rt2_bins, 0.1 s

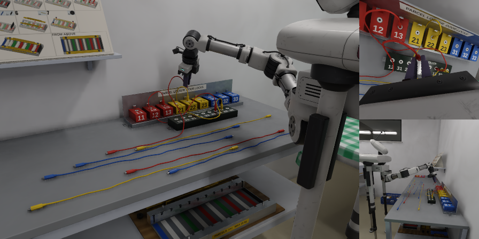R 888 10 189, 38 -14 -92, 42 -85 30, 11. Base. Camera -209 723 511, 79 -49 -36, -52 -85 0

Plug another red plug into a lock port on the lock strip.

0 135 141 128 136 120 119 255 128 128 128
